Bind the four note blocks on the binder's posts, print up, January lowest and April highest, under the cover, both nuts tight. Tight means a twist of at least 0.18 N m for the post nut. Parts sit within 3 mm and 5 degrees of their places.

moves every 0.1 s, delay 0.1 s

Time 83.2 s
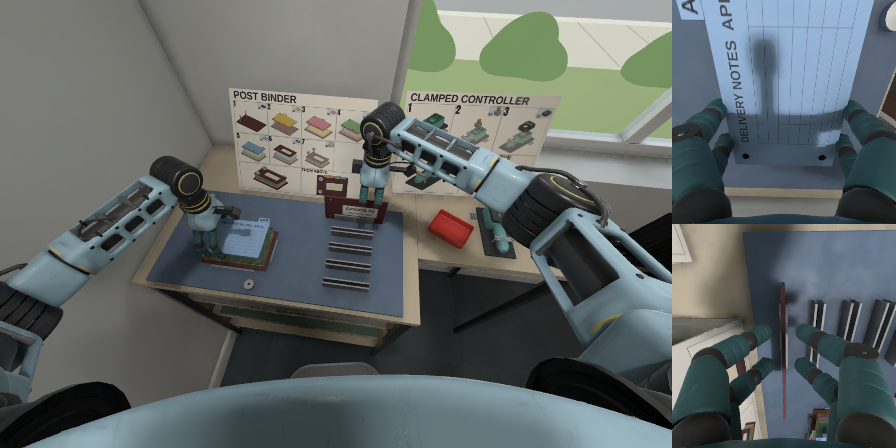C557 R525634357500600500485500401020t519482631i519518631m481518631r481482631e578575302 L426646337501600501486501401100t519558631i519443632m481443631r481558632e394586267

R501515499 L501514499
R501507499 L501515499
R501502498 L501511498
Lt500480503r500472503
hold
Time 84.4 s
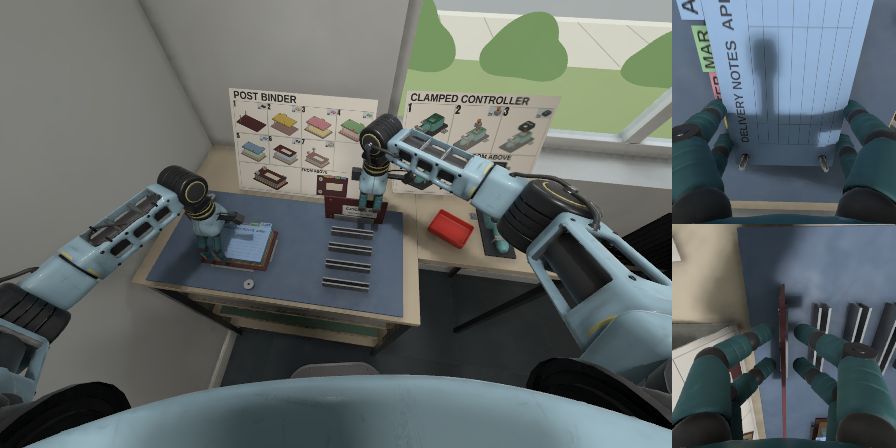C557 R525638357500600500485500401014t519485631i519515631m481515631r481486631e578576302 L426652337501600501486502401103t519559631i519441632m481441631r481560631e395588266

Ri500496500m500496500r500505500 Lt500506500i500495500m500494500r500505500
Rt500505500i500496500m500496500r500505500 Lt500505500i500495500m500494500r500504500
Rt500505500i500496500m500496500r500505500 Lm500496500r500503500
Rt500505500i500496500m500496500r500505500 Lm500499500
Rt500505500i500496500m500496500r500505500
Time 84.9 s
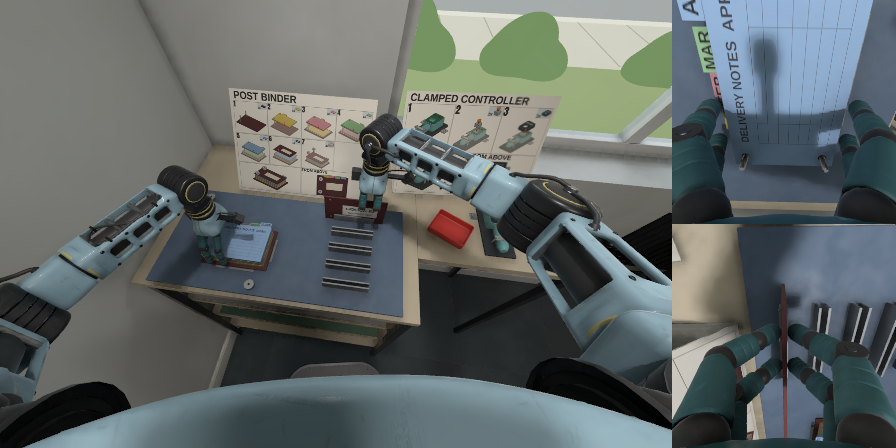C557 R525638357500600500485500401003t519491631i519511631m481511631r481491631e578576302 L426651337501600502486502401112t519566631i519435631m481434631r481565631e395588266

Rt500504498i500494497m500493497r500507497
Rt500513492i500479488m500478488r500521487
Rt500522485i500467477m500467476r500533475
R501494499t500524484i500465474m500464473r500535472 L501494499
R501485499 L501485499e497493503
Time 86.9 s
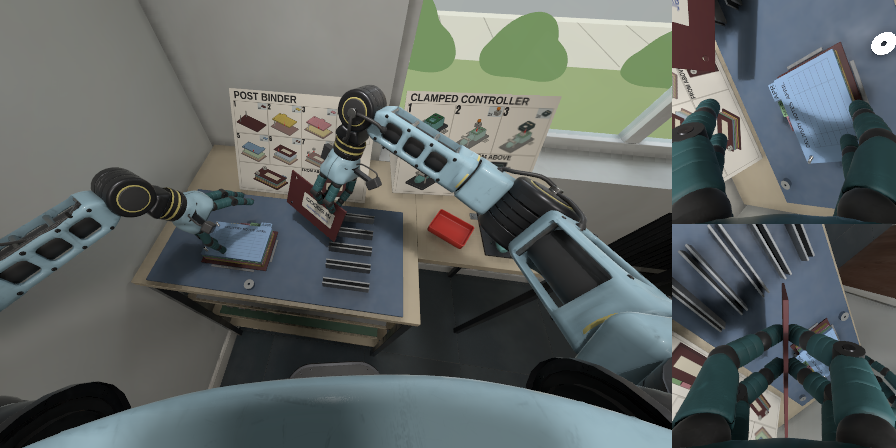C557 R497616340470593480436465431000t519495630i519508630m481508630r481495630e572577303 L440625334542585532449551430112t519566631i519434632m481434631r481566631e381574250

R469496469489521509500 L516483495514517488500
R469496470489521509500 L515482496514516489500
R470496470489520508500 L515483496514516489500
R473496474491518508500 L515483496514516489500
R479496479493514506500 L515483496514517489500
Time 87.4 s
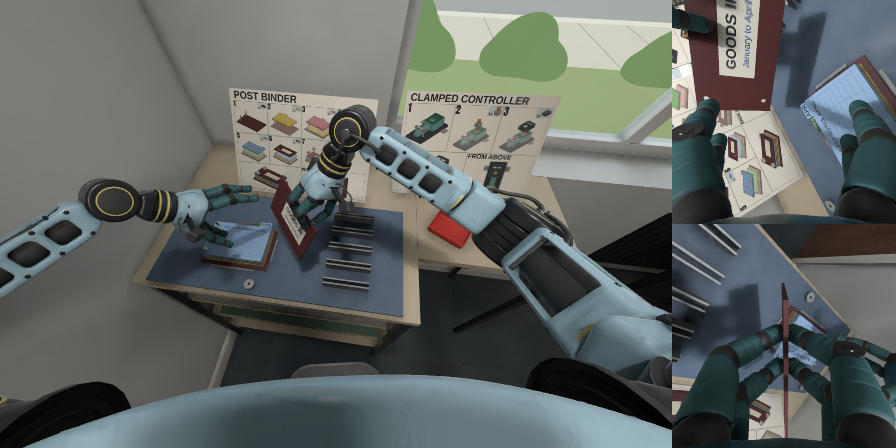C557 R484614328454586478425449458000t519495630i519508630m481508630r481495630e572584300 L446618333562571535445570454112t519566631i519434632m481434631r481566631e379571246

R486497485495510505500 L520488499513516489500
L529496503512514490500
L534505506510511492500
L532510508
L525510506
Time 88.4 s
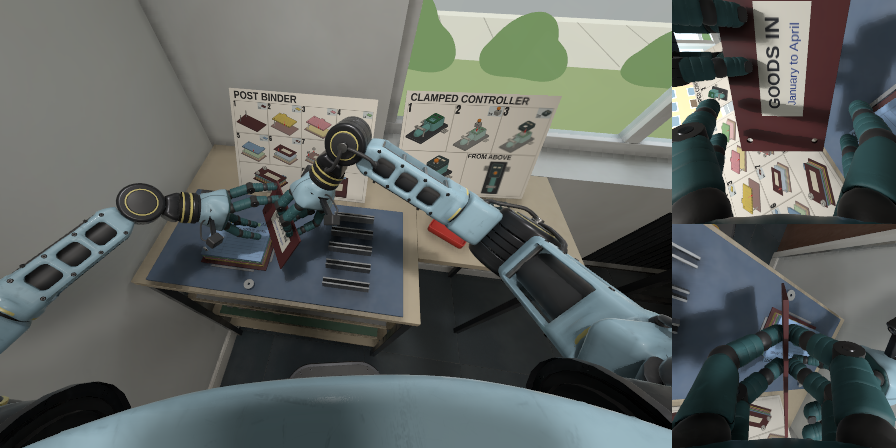C557 R478613324447582479424443469000t519495630i519508630m481508630r481495630e571588298 L461618335578554531450584480112t519566631i519434632m481434631r481566631e385583249

Rt500521487m500465473r500534473 L507502502e503502506
L512505504
L515507505499500499500
L515507504
L512505502
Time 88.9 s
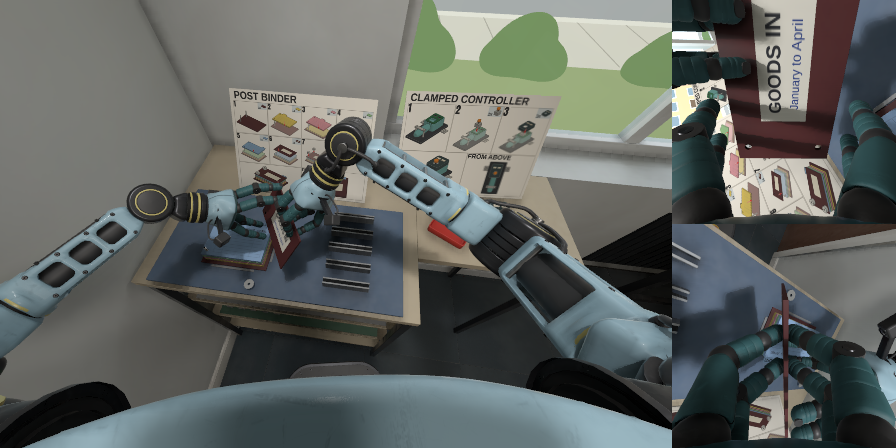C557 R479614324447582479424443469000t519495630i519508630m481508630r481495630e571588297 L464620337578554531450584479112t519566631i519434632m481434631r481566631e387585252

hold
hold
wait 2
Lt500495500i500505500m500505500r500495500
hold
Lt500496500m500505500
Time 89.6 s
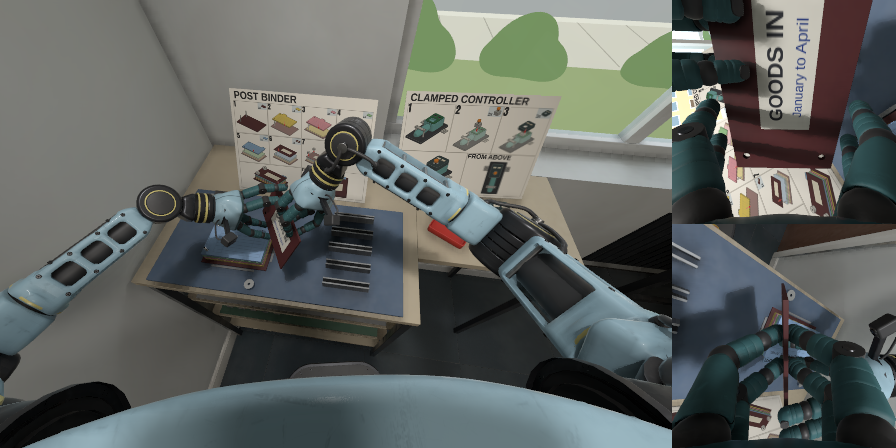C557 R478613324447582479424443469000t519495630i519508630m481508630r481495630e571588297 L466621337578554531450584479112t519565631i519435632m481435631r481565632e387586252

Lt500496500i500503500m500505500r500497500
Lt500495500i500503500m500505500r500496500
Lt500501500i500503500m500502500
Lt500499500i500499500r500499500
Lt500492502i500510503m500513503r500490503
Lt500483502i500522503m500524503r500477503
Lt500479503i500531503m500532502r500469503
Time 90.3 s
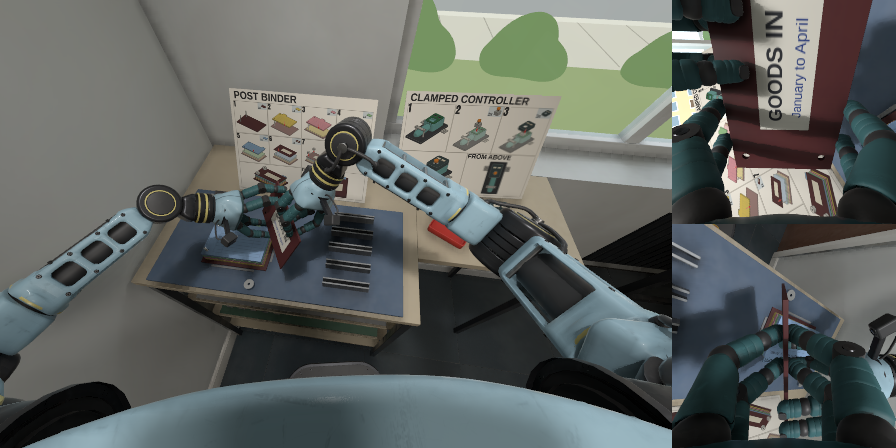C557 R479613324447582479424443469000t519495630i519508630m481508630r481495630e571588297 L466621337578554531450584479100t519558631i519442632m481442631r481558632e387586252

Li500529502
Li500529502m500532502
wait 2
Rt500511495i500481490m500480489r500519489
Rt500499500i500499500m500501500r500501500
Rt500498500i500502500m500502500r500498500
Rt500496500i500504500m500504500r500496500 L501499499
Rt500491500i500509500m500508500r500490500
Rt500490500i500510500m500509500r500488499
Rt500493501i500505501m500505501r500492500
Rm500502500
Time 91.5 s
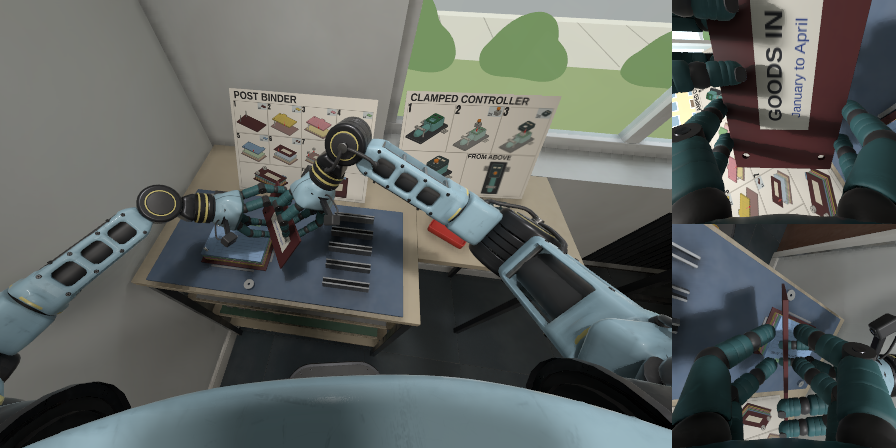C557 R478613324447582479424443469018t519484630i519518631m481517631r481484631e571588297 L466621337578554531450584479100t519558631i519442632m481442631r481558632e387586252

R504496500
R509488502
R517478504 L499500499499499501500
R527468505 L496501499498497503500
R540466504 L491503499495493505500
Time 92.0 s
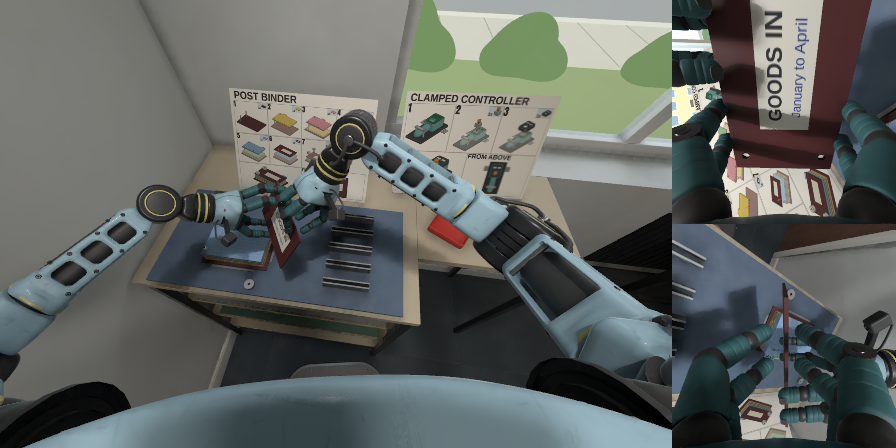C557 R483608325447582479424443469019t519482631i519518631m481518631r481482631e574586298 L465621337578555531450584478100t519558631i519442632m481442631r481558632e387586252

R553471499 L487504499491489507500
R562479495 L483505498489486509500
R568485491e548498480 L480506498487485511500
R570488489 L479507498486484511500
R571489488 L478508499486484512500
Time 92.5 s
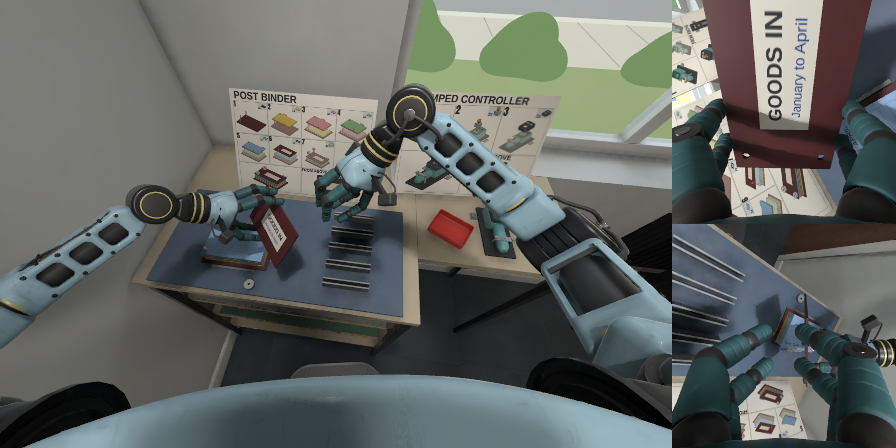C557 R505599324447582480424443469019t519482631i519518631m481518631r481482631e591584293 L458624337564568534446573457100t519558631i519442632m481442631r481558632e384581252

R570489488 L477507499486483512500
R568490489 L477508499486483512500
R560491490 L478507499486483512500
R548493492 L478507499486483512500
R533495494 L478508499486483512500
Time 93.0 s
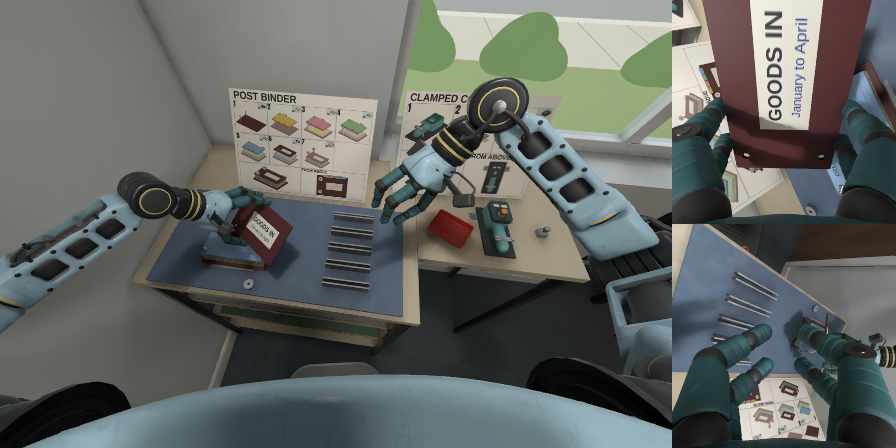C557 R530595320447582480424443469019t519482631i519518631m481518631r481482631e609579281 L448628337544584532449553432099t519558631i519442632m481442631r481558632e383579254

L477508500486483511500
R508499498 L477508500486484511500
L477508500485484511500
L477508500485484512500
L477508500485483512500
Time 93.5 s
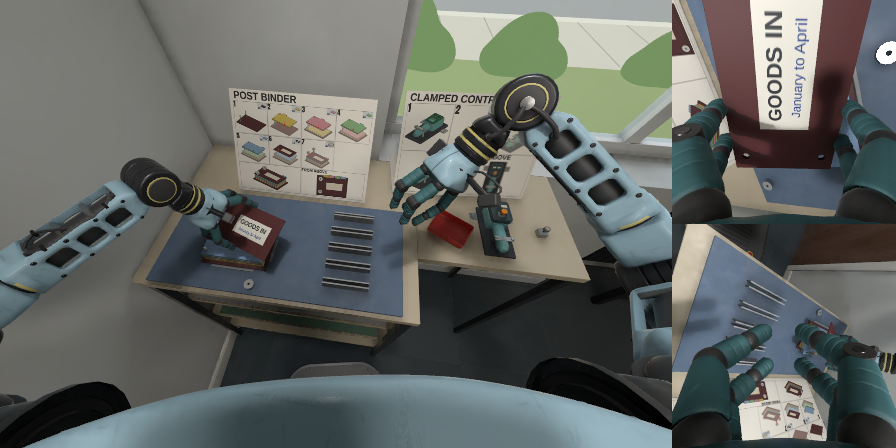C557 R535595320447582479424443469019t519482631i519518631m481518631r481482631e612578278 L439632337525594522460530413099t519558631i519442632m481442631r481558632e386580259

L478508499486483512500
L478508499486483512500
L478511499486484512500
L479517499487485511500
L483521500489488509500
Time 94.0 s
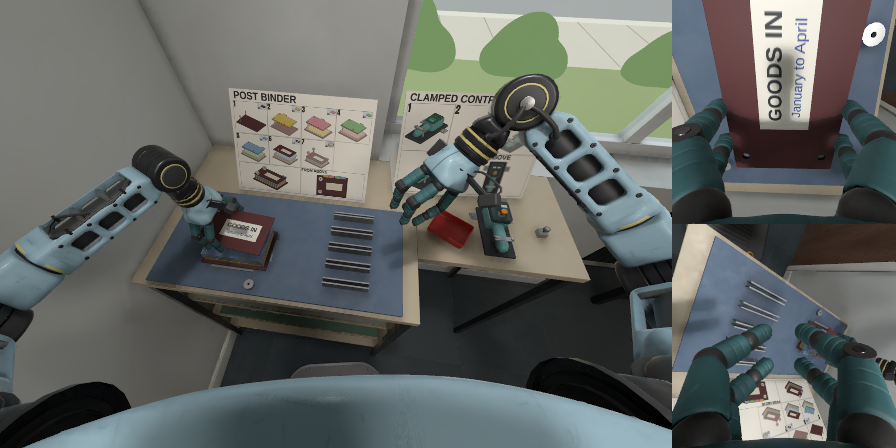C557 R535595320447582479424443469019t519482631i519518631m481518631r481482631e612578278 L430635337507599508477509403099t519558631i519442632m481442631r481558632e389581265

L489525499493492506500
L494522499
L497514499499498502500
R500499498 L499506499
L500501499
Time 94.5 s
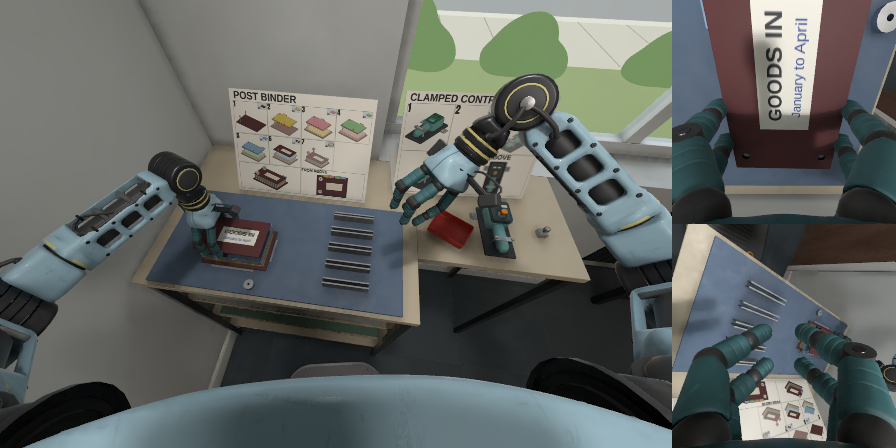C557 R535595319447582479424443469019t519482631i519518631m481518631r481482631e612578278 L426644337500600500486500401099t519558631i519442632m481442631r481558632e393584268

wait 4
L499499499
R499500499
hold
hold
hold
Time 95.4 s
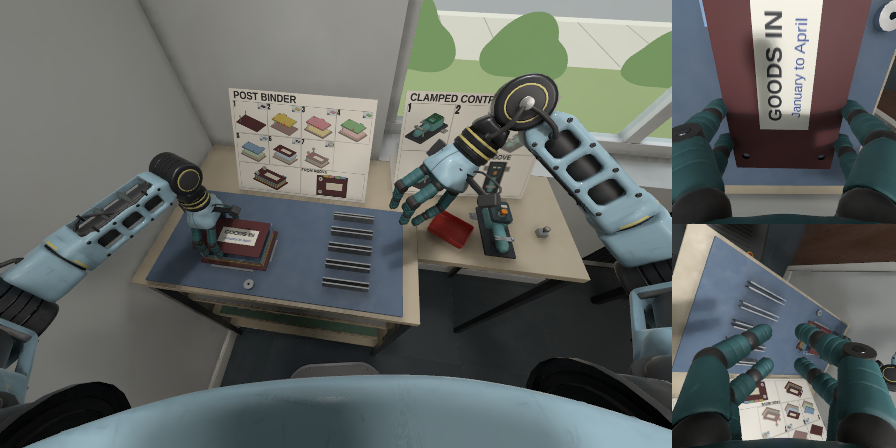C557 R535595320447582479424443469019t519482631i519518631m481518631r481482631e611578278 L426644337500600500486500401099t519558631i519442632m481442631r481558632e393584268

hold
L501502499
L501506499501500499500
L501508499
L500510499
L500512499
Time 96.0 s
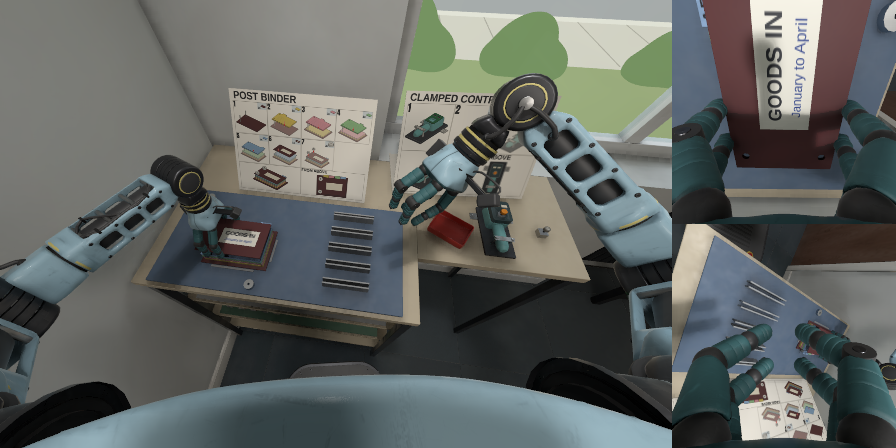C557 R535595320447582479424443469019t519482631i519518631m481518631r481482631e611578278 L426646337501600501486501401099t519558631i519442632m481442631r481558632e393585268

L500513498
L500510498
hold
hold
hold
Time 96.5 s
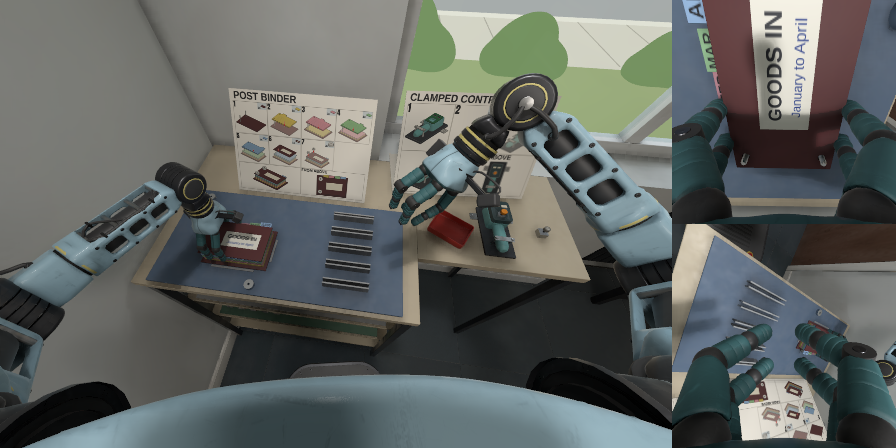C557 R535595320447582479424443469019t519482631i519518631m481518631r481482631e611578278 L426650337501600501486501401099t519558631i519442632m481442631r481558632e393586267

L500500499t500485502i500521502m500524502r500478502
Lt500495501i500507501m500508501r500493501
Lt500501500i500499500m500499500r500501500
Lt500503500i500497500m500497500r500503500
Lt500504501i500497501m500497501r500504501
hold
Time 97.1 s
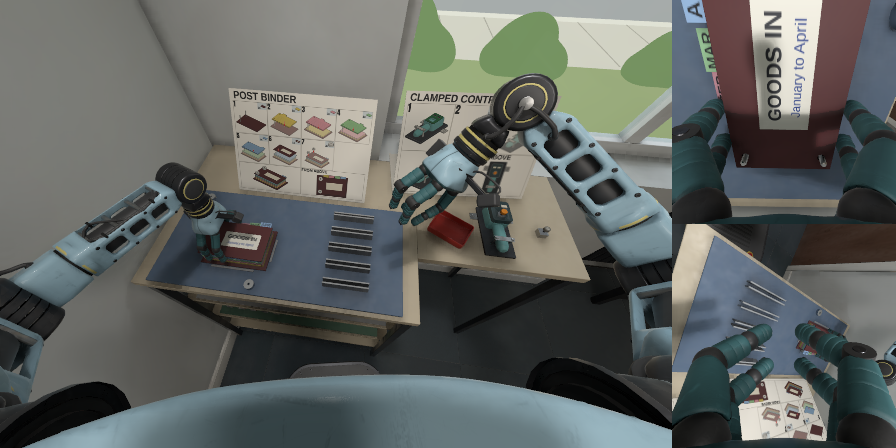C557 R535595320447582479424443469019t519482631i519518631m481518631r481482631e611578278 L426650337501600501486501401105t519561631i519439632m481439631r481561632e394586267

Lt500502500m500498500r500501500
Li500499499r500501499
Lt500501499
L500496499i500499499m500499500
L501491499
L500484499i500499500m500499500r500501500
L500481499
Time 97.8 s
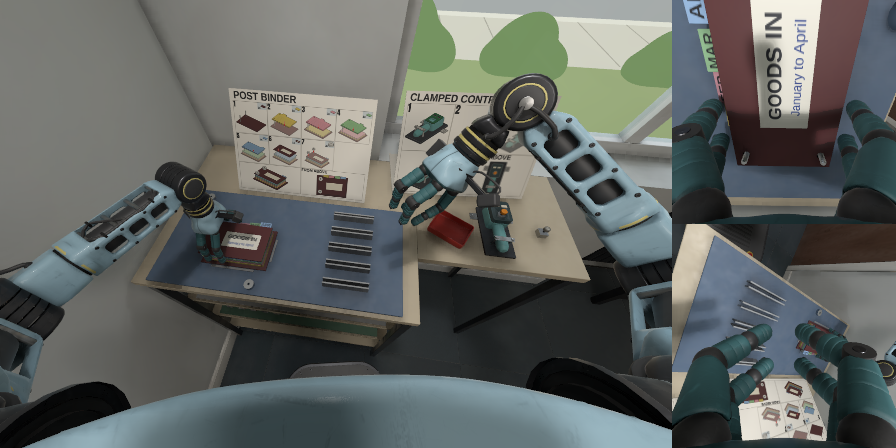C557 R535595320447582479424443469019t519482631i519518631m481518631r481482631e611578278 L426648337501600501486501401111t519564631i519437632m481436631r481563631e393585267

L500484499
hold
hold
hold
hold
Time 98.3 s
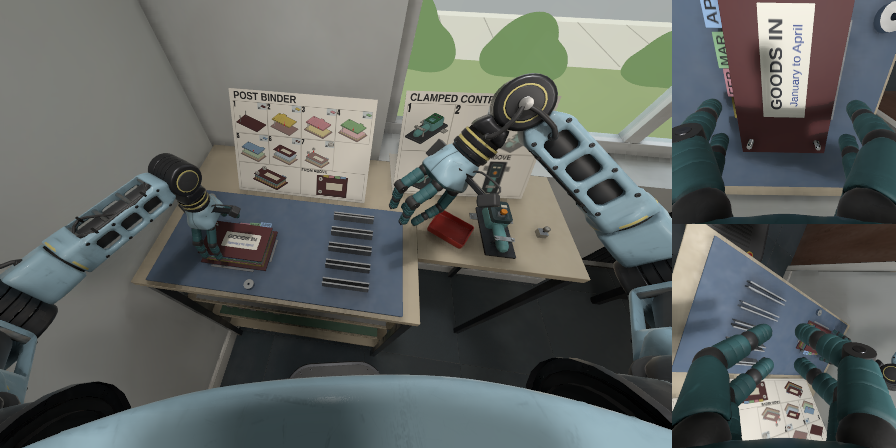C557 R535595320447582479424443469019t519482631i519518631m481518631r481482631e611578278 L426644337501600501486501401112t519564631i519436632m481436631r481564631e392584268

L501495499500499505500t500494500i500505500m500506500r500494500
L501491499501499509500t500488500i500511500m500512500r500488500
L502486497500496509500t500488500
L503484494500492506500t500488500i500510499m500511499r500489499
L506486486500485503500t500488500i500510499m500511499r500490499
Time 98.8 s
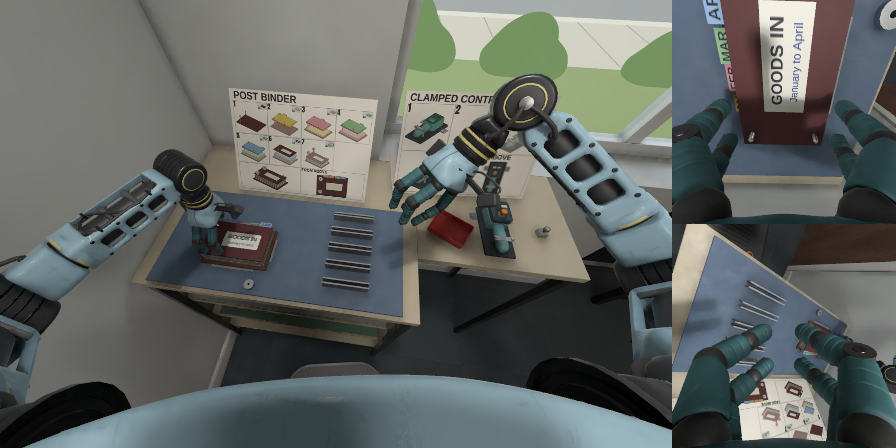C557 R535595320447582479424443469019t519482631i519518631m481518631r481482631e611578278 L426641337493600501488500401090t519552631i519446632m481447631r481554631e393584269

L509490478500479501500t500488500i500510500m500511500r500489500e495498494
R500499498 L512494471500476500500t500488500i500511500m500512500r500488500
L515497467500474500500t500488500i500512500m500513500r500488500
L516498465499474500500t500488500i500511500m500512500r500488500
L517499464499474500500t500495500i500511500m500512500r500488500
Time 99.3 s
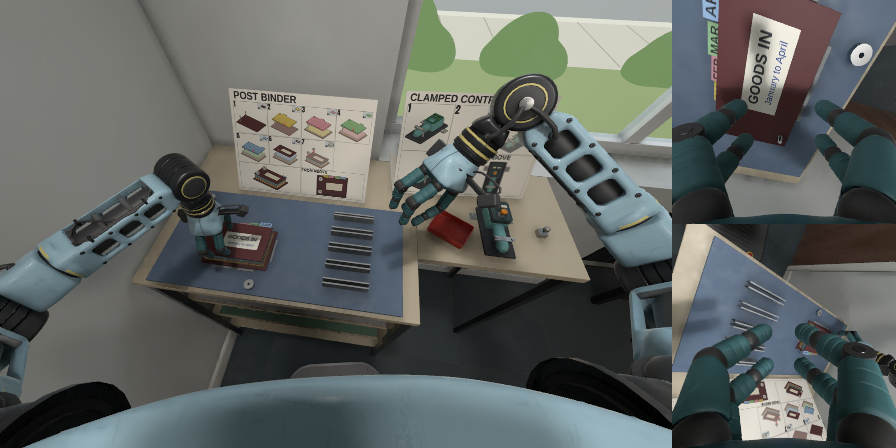C557 R535595319447582479424443469019t519482631i519518631m481518631r481482631e612578278 L431638326492600499521501402053t519531631i519463631m481465631r481536631e391584265

L518500464499474500500t500496500i500510500m500505500r500495500
L518500464500474500500i500505500m500505500r500495500
L518501465500474499500m500502500r500498500
L517504466499474499500t500494499i500507499m500509499r500491499
L516509469499474499500t500499500i500502500m500501500r500498500
